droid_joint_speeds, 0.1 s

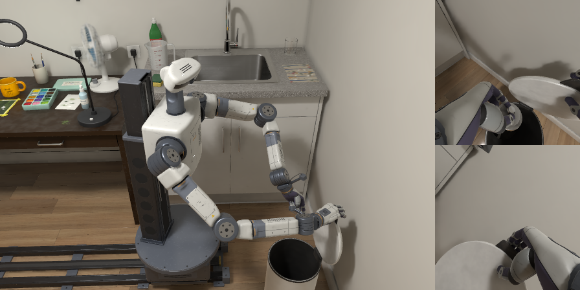R joints 44 13 -38 55 94 -28 -66, 745 -30 592, 43 43 -79, 53 59 61, 39, tips 15 20 124, 21 74 125, 4 73 125, -12 74 122, -28 77 109. L joints 78 18 -115 85 -137 55 -2, 621 20 525, 38 -61 -69, -37 -79 49, 5, tips 15 -34 124, 16 -63 125, 6 -45 63, -10 -43 56, -22 -42 50. Torso joints 438. Base. Camera 501 -1208 1766, -18 79 -58, 98 22 -1

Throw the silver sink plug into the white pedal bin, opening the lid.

[0.00, 0.00, 0.00, 0.00, -0.01, 0.00, 0.01, 0.63, 0.000, 0.000, 0.000, 0.000, 0.000, 0.000, 0.000, 0.000, 0.000, 0.000, 0.000, 0.000, 0.000, 0.000, 0.000, -0.34, -0.36, -0.11, -0.61, -0.20, -0.64, -0.30, 1.00, 0.000, 0.000, 0.000, 0.000, 0.000, 0.000, 0.000, 0.000, 0.000, 0.000, 0.000, 0.000, 0.000, 0.000, 0.000, 0.000, 0.000, 0.000, 0.00]
